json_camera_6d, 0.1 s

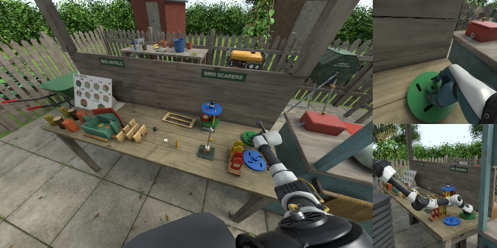R 475 92 869, -28 34 90, 84 -37 40, 12, tips 17 27 124, 16 65 125, 7 43 68, -9 40 59, -21 40 54. Base. Camera 689, 0 -73 -68
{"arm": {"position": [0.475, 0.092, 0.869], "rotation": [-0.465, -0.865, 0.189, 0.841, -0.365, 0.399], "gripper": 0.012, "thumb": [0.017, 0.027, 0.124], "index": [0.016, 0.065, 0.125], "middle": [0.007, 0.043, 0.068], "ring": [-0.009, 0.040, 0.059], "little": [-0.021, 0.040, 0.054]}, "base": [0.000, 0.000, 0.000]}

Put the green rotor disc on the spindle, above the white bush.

{"arm": {"position": [0.473, 0.083, 0.860], "rotation": [-0.471, -0.862, 0.187, 0.836, -0.369, 0.405], "gripper": 0.000, "thumb": [0.016, 0.047, 0.118], "index": [0.018, 0.044, 0.118], "middle": [0.007, 0.043, 0.065], "ring": [-0.010, 0.040, 0.058], "little": [-0.021, 0.041, 0.052]}, "base": [0.000, 0.000, 0.000]}
